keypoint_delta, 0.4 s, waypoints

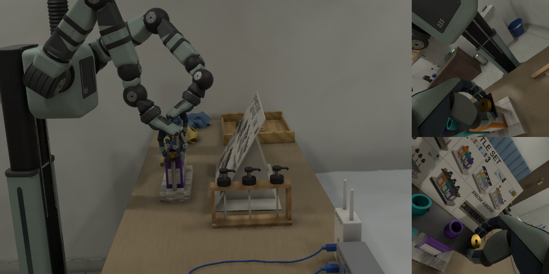R -119 453 1538, 0 100 0, 97 0 -25, 33, tips 13 16 104, 20 62 105, 6 62 105, -8 34 55. L -118 455 1772, 0 100 0, 95 0 32, 33, tips 12 -17 105, 20 -62 105, 5 -62 105, -8 -34 55. Base. Camera 603, -1 26 97, 100 5 0

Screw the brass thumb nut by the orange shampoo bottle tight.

R500500499502500462495501535t499500500i500501500m500501500r500500500 L500499500477501527521500471t500501500i500500500m500500500r500500499
